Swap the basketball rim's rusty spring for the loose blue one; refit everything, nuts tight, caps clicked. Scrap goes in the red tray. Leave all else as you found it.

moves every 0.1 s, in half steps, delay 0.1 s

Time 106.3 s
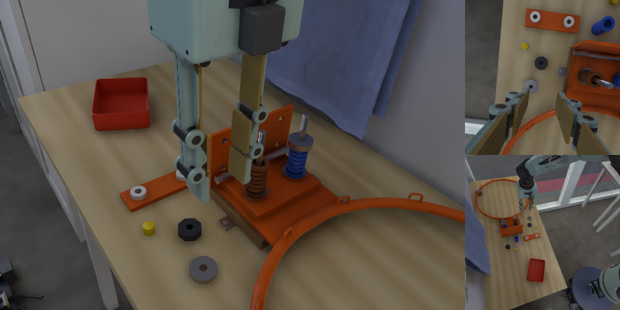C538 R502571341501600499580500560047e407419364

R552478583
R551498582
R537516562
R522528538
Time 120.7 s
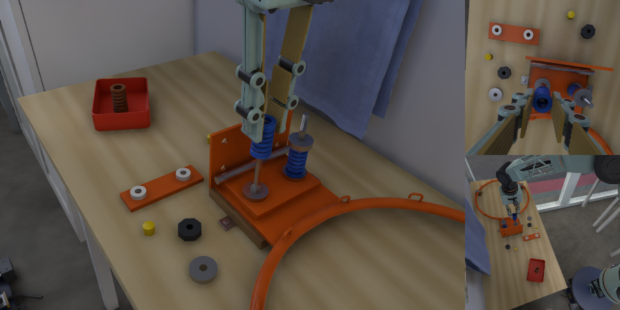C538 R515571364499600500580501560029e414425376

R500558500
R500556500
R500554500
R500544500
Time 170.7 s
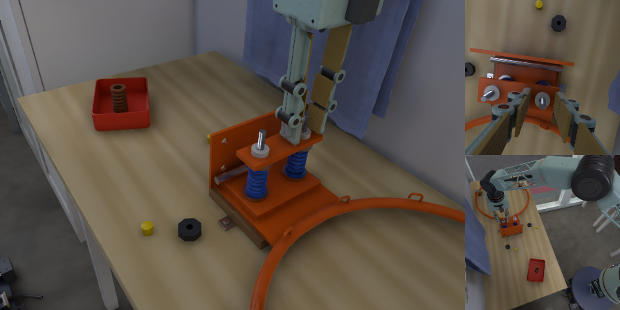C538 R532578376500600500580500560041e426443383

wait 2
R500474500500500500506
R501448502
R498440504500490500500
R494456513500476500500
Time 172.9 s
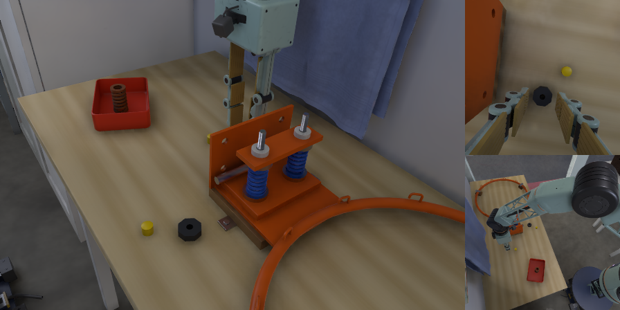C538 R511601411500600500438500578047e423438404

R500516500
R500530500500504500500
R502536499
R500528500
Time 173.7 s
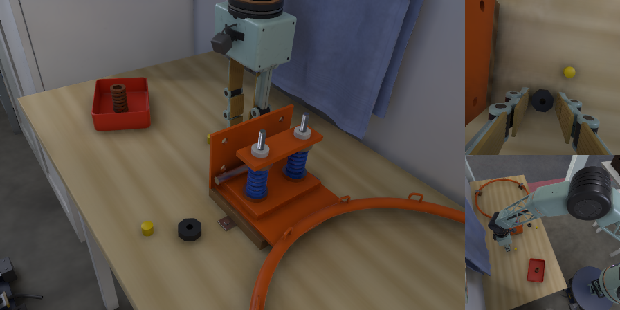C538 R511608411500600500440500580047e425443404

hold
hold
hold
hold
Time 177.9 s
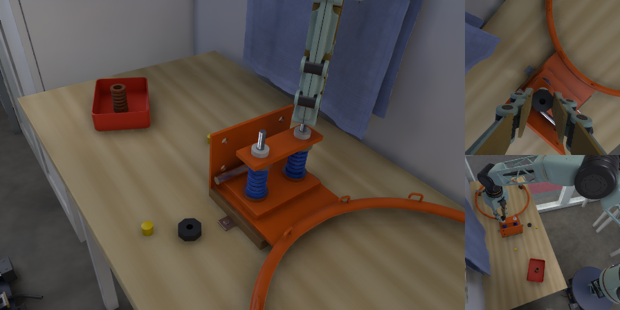C538 R532570376500600500469500405034e424439383

R500512500
R500510500
R500510500
R500510500
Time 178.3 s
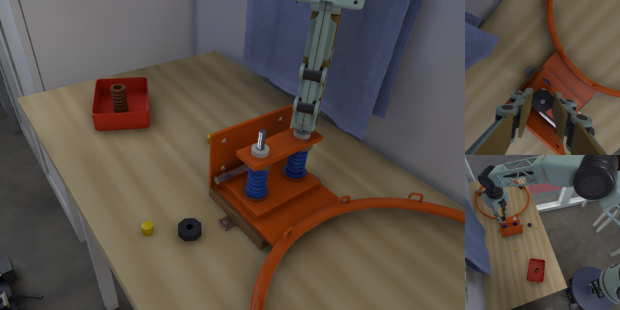C538 R532572376500600500469500405034e424440383

R500510500
R500510500
hold
R500500500
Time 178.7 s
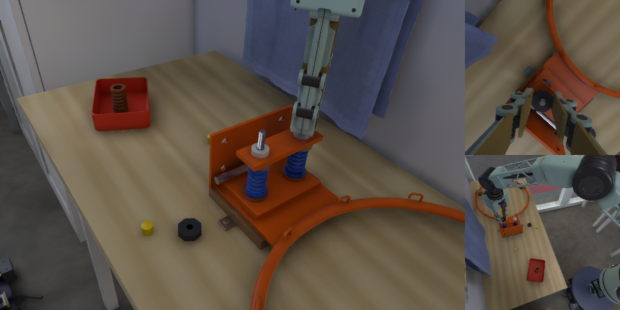C538 R532574376500600500469500405034e425441383

hold
hold
hold
hold
hold
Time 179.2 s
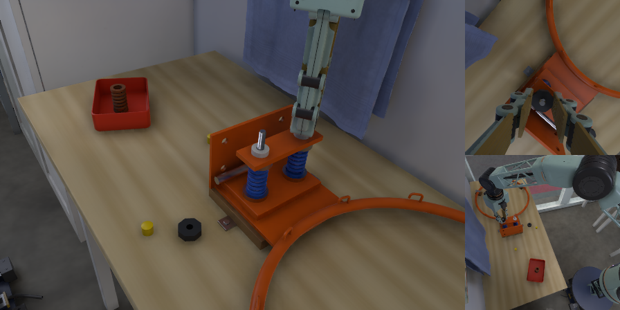C538 R532574376500600500469500405034e425441383

R500500500500534500500
R500500500500568500500
R500500500500580500500
R500500500500580500500
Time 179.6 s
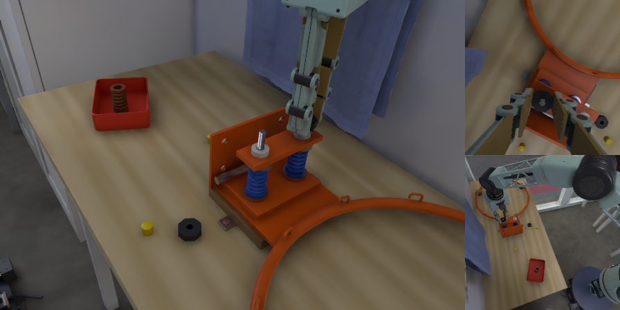C538 R532574376500600500440500420034e425441383

R500500500500580500500
R500500500500580500500
R500500500500580500500
R500500500500580500500
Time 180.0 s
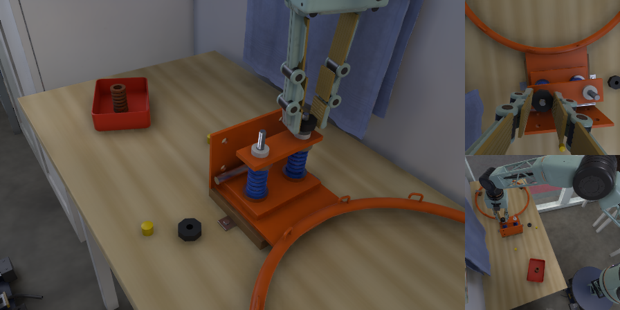C538 R532574376500600500405500468034e425441383

R500500500500580500500
R500502500500582500500
R500502500500582500500
R500502500500580500500
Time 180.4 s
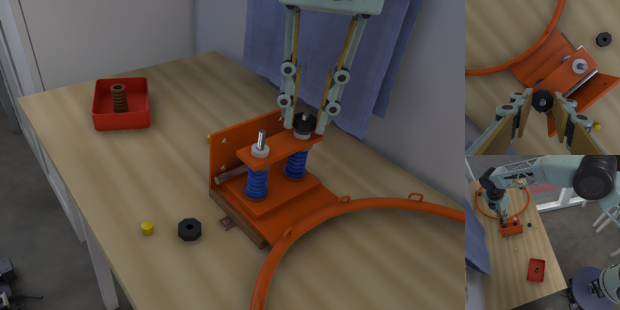C538 R532574376500600500404500529034e425441383

R500502500500580500500
R500502500500580500500
R500502500500580500500
R500502500500582500500
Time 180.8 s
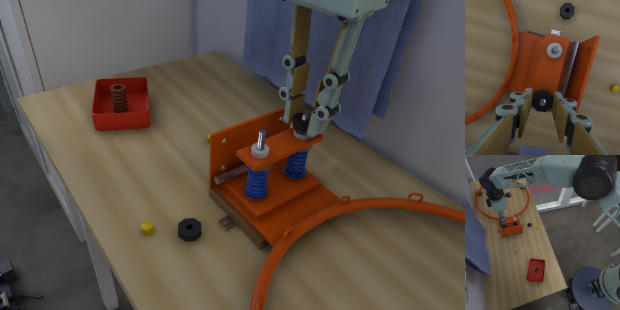C538 R532574376500600500438500579034e425441383

R500502500500582500500
R500502500500580500500
R502502499500580500500
R502502499500580500500
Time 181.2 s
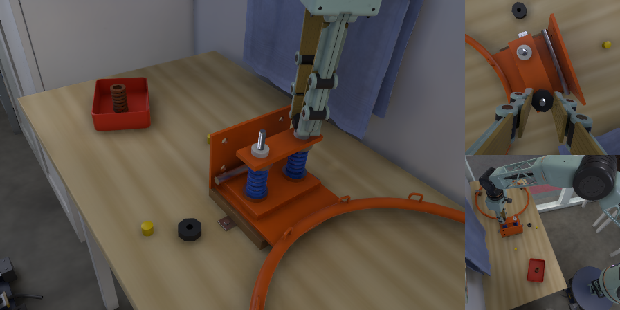C538 R532574376500600500495500600034e425441383

R502502499500580500500
R500502500500582500500
R500502500500582500500
R502502499500580500500
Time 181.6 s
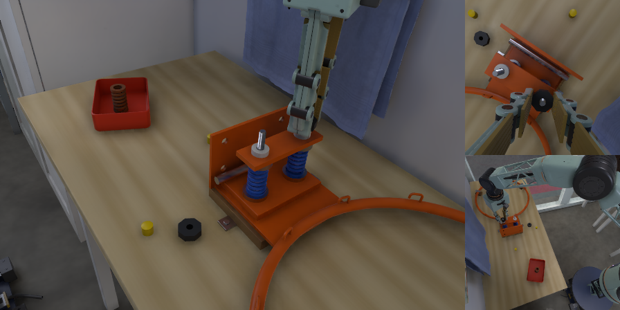C538 R532574376500600500554500584034e425441383

R502502499500580500500
R502502499500582500500
R500502500500582500500
R500502500500580500500
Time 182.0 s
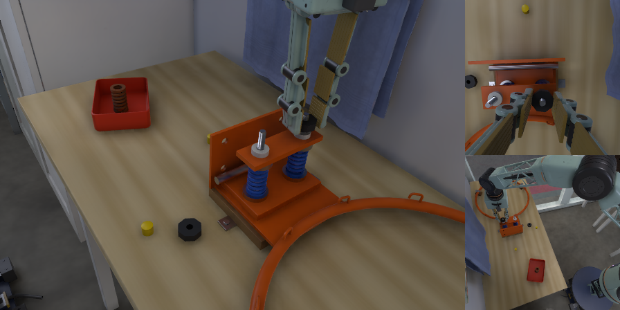C538 R532574376500600500592500538034e425441383

R500502500500580500500
R500502500500582500500
R500502500500580500500
R500502500500580500500
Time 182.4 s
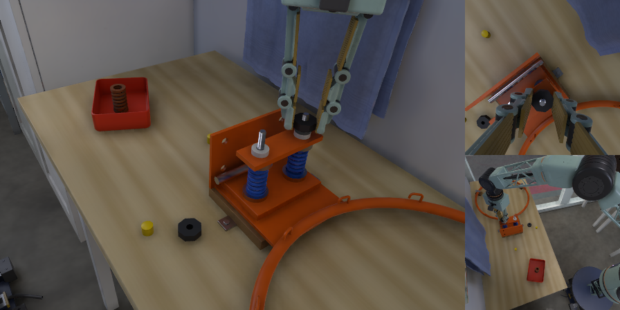C538 R532574376500600500598500478034e425441383

R500504500500580500500
R500504500500582500500
R500504500500582500500
R500504500500580500500
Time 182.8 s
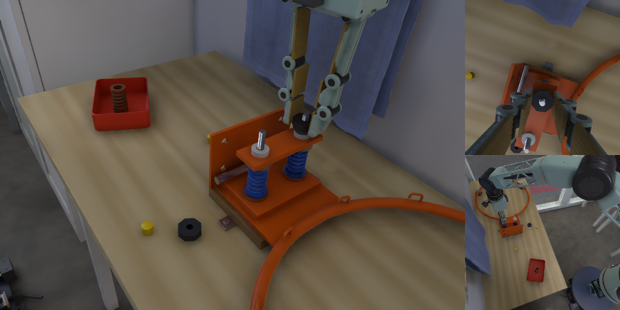C538 R532574376500600500567500426034e425441383

R500504500500580500500
R500504500500576500500
R500504500500548500500
hold
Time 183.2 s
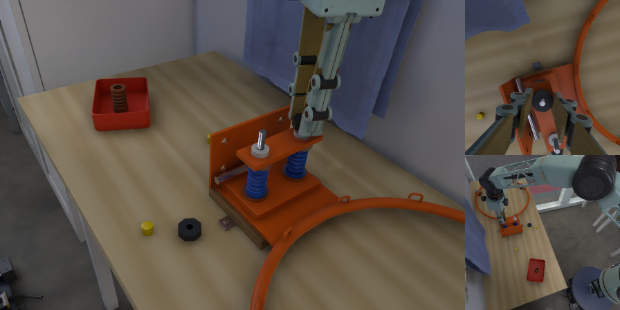C538 R532574376500600500517500401034e425441383

hold
hold
R500502500500500500513
R500500500500494500500
R500500500500466500500
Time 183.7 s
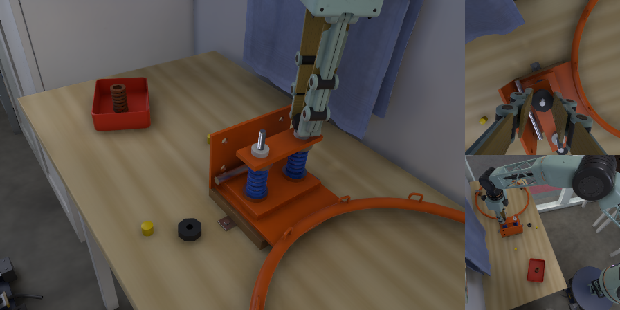C538 R532574376500600500514500401034e425441383

R500500500500436500500
R500500500500422500500
R500500500500418500500
R500500500500418500500
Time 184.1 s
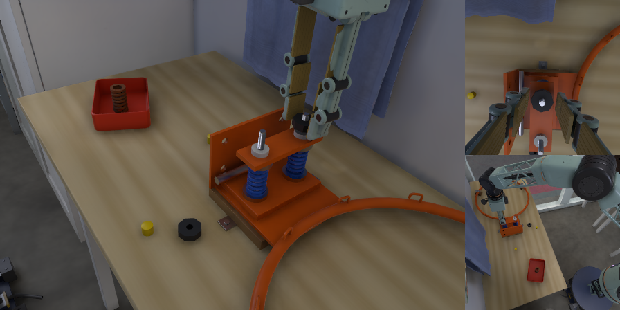C538 R532575376500600500558500418047e425441383

R500500500500420500500
R500500500500420500500
R500500500500420500500
R500500500500418500500
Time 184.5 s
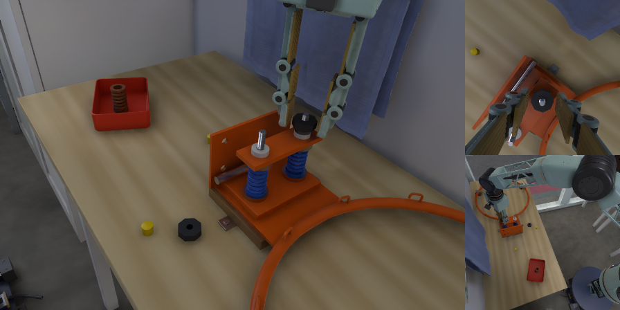C538 R532575376500600500594500466047e425441383

R500500500500420500500
R500500500500420500500
R500498500500420500500
R500500500500420500500
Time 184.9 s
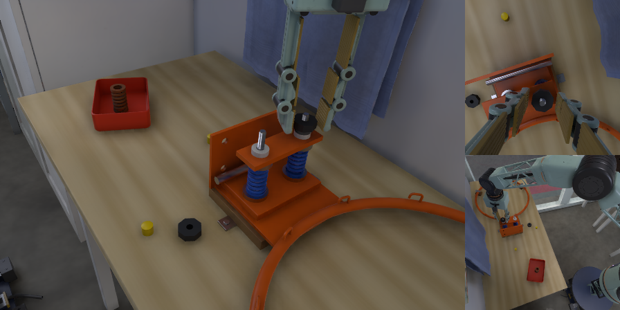C538 R532575376500600500596500527047e425441383

R500500500500420500500
R500500500500420500500
R500500500500420500500
R500500500500420500500
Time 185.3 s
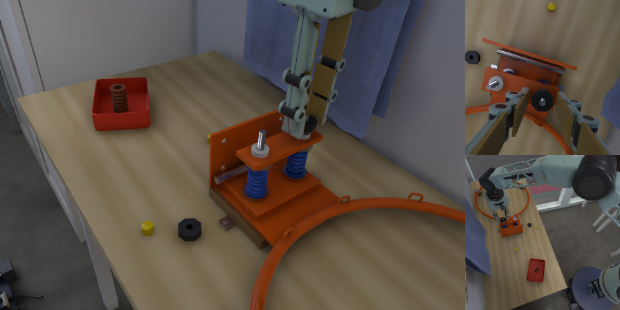C538 R532574376500600500564500577047e425441383

R500500500500420500500
R500500500500420500500
R500500500500420500500
R500500500500420500500
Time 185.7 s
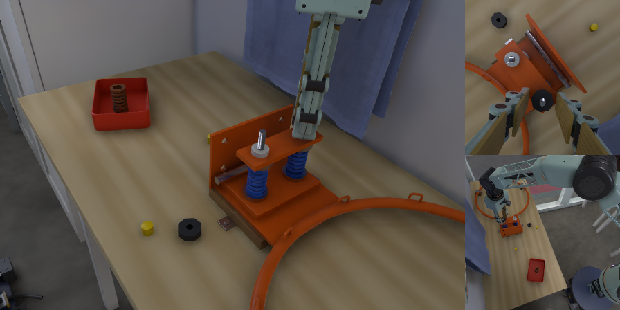C538 R532575376500600500508500600047e425441383

R500500500500418500500
R500500500500418500500
R500500500500420500500
R500500500500420500500
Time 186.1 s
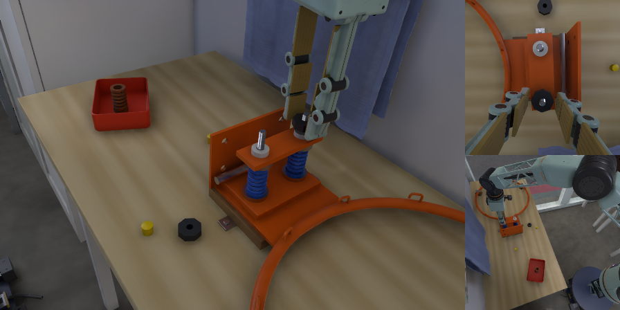C538 R532575376500600500449500586047e425441383

R500500500500420500500
R500500500500420500500
R500500500500420500500
R500500500500420500500
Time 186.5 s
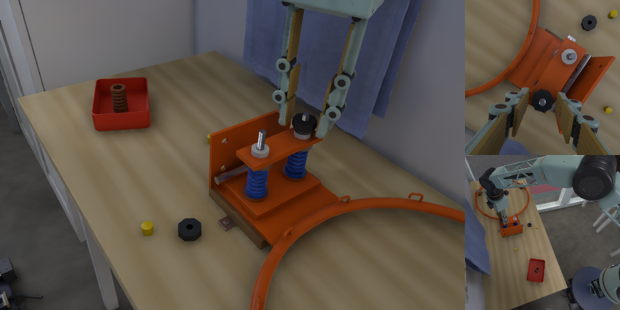C538 R532574376500600500409500541047e425441383

R500500500500420500500
R500500500500420500500
R500500500500420500500
R500500500500420500500
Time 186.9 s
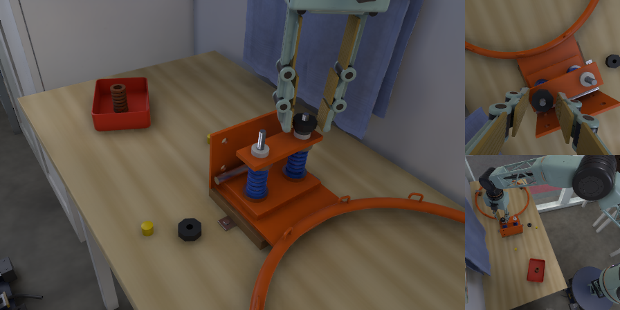C538 R532574376500600500402500482047e425441383

R500500500500420500500
R500500500500420500500
R500500500500424500500
R500500500500454500500
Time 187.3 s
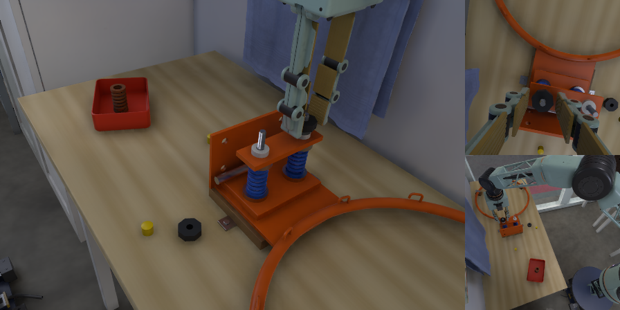C538 R532574376500600500430500429047e425441383

R500500500500484500500
hold
hold
R500500500500502500482
hold
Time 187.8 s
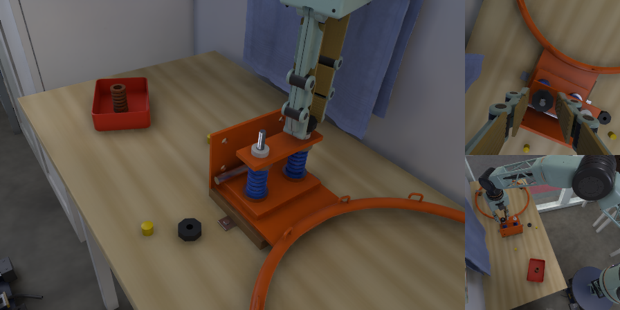C538 R532574376500600500440500420047e425441383

hold
hold
hold
hold
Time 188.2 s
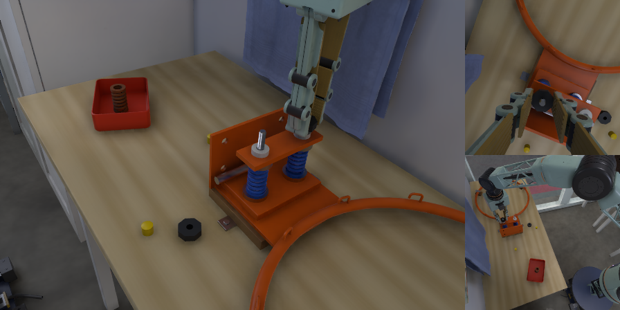C538 R532574376500600500440500420034e425441383

R500500500500500500493
hold
R500500500500506500504
R500500500500534500500
R500500500500564500500
R500500500500578500500
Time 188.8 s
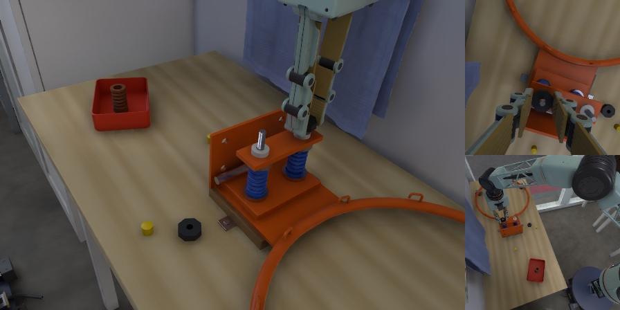C538 R532574376500600500427500432034e425441383

R500500500500580500500
R500500500500580500500
R500500500500580500500
R500500500500580500500
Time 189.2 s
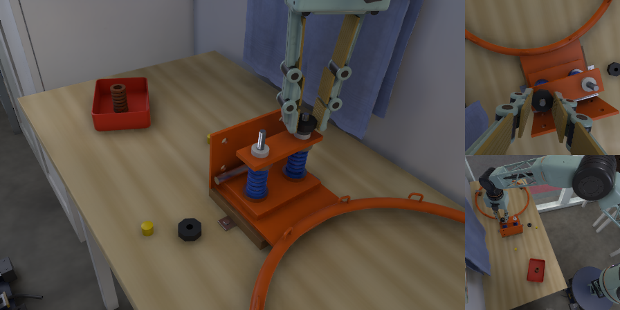C538 R532574376500600500401500486034e425441383

R500500500500580500500
R500500500500580500500
R500500500500582500500
R500500500500582500500
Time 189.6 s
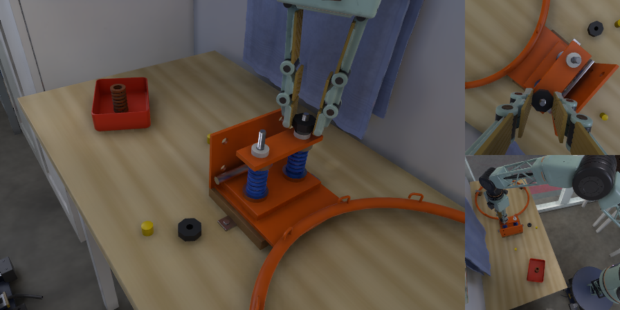C538 R532574376500600500411500545034e425441383

R500500500498580501500
R500500500498580501500
R500500500500580500500
R500500500500580500500
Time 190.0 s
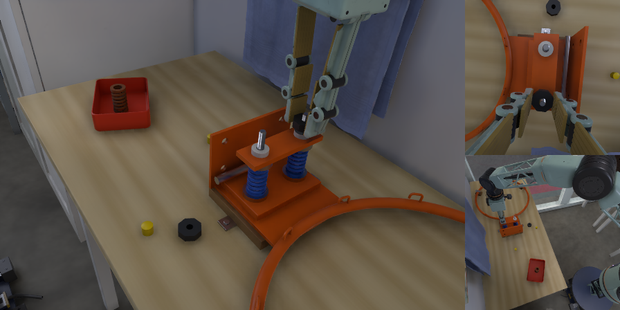C538 R532575376500600500453500588034e425441383

R500500500498580501500
R500500500498580501500
R500500500500580500500
R500500500500580500500
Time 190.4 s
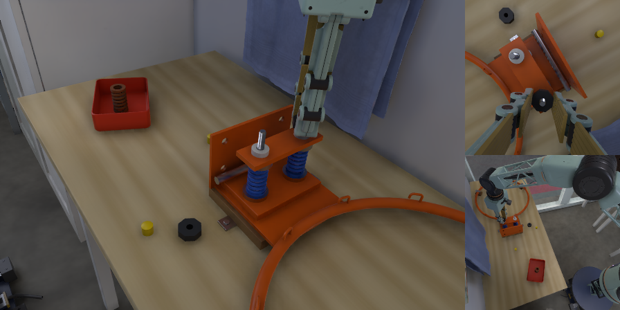C538 R532575376500600500512500599034e425441383

R500500500498580501500
R500500500500582500500
R500500500500580500500
R500500500500580500500
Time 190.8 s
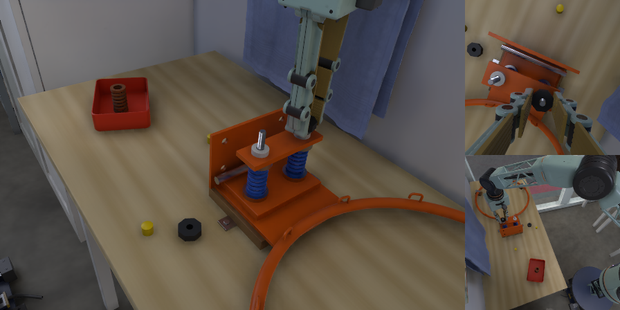C538 R532575376500600500567500574034e425441383

R500500500500580500500
R500500500500582500500
R500500500500580500500
R500500500500580500500
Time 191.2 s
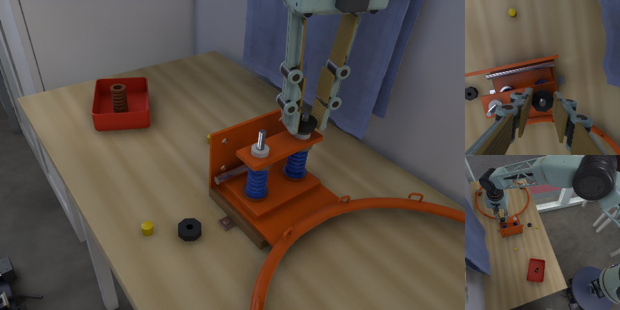C538 R532575376500600500597500523034e425441383

R500500500500580500500
R500500500500582500500
R500500500500580500500
R500500500500580500500
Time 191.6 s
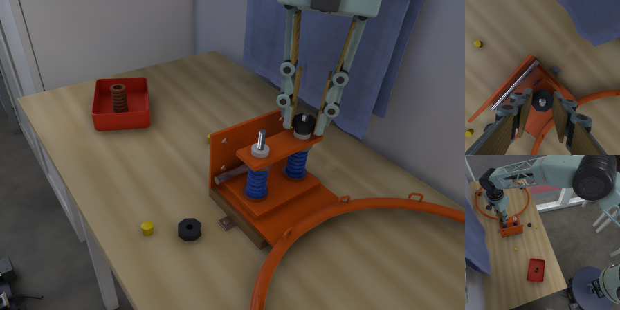C538 R532575376500600500593500462034e425441383

R500500500500580500500
R500500500500580500500
R500500500500582500500
R500500500500582500500
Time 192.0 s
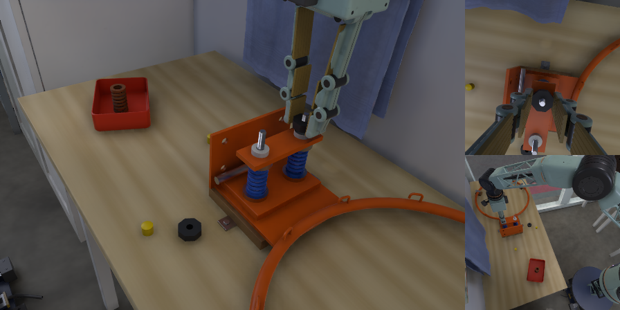C538 R532575376500600500555500416034e425441383

R500500500500574500500
R500500500500546500500
hold
hold
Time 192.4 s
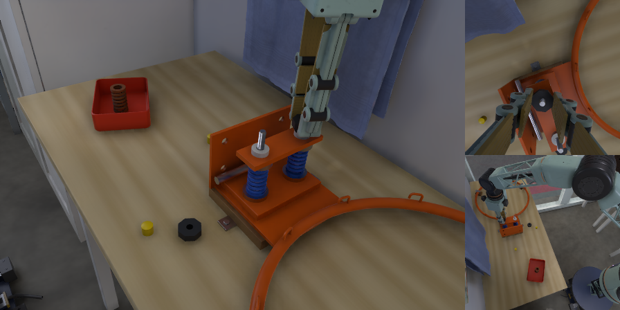C538 R532575376500600500514500401034e425441383

hold
R500500500500500500513
hold
hold
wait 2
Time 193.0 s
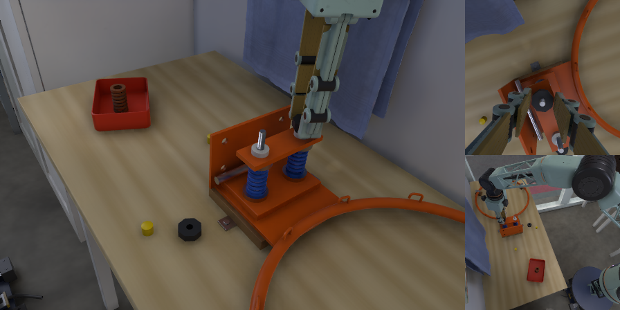C538 R532575376500600500514500401047e425442383

hold
R500500500500482500500
R500500500500450500500
R500500500500426500500
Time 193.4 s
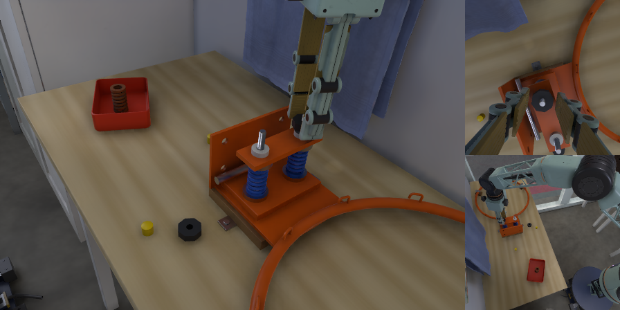C538 R532575376500600500524500403047e425441383

R500500500500418500500
R500500500500420500500
R500500500500420500500
R500500500500420500500
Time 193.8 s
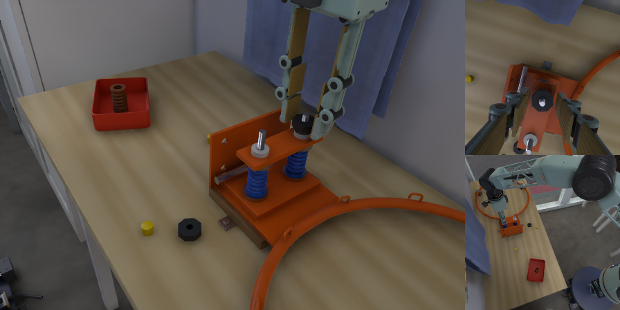C538 R532575376500600500575500434047e425441383

R500500500500420500500
R500500500500420500500
R500500500500420500500
R500500500500420500500
